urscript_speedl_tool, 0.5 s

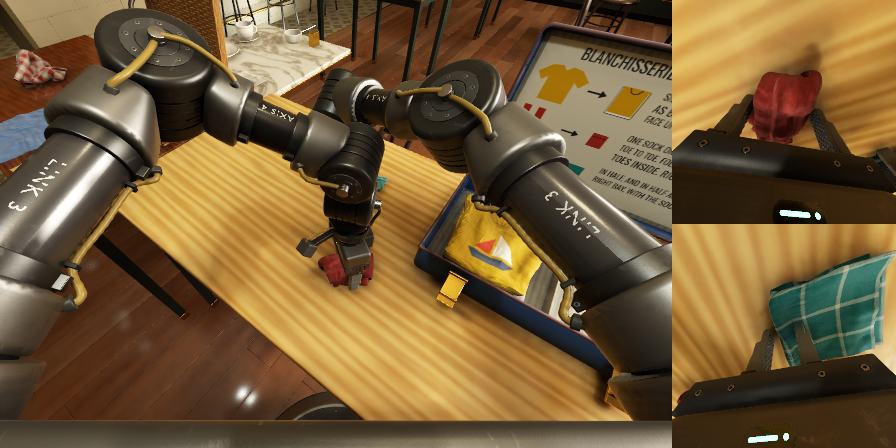R 24 540 514, 0 100 0, 59 0 80, 30. L 23 538 305, 0 100 0, -28 0 96, 80. Base. Head 0 52. Camera 556, 0 79 61, 100 0 0

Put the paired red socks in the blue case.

speedl(in_tool([0.000, 0.003, 0.010, 0.00, 0.00, 0.00]), a=5) # right
rq_move(202) # right
speedl(in_tool([0.000, 0.001, 0.005, 0.00, 0.00, 0.00]), a=5) # left
rq_move(108) # left
set_base([0.000, 0.000, 0.000])
set_head([0.00, 0.00])
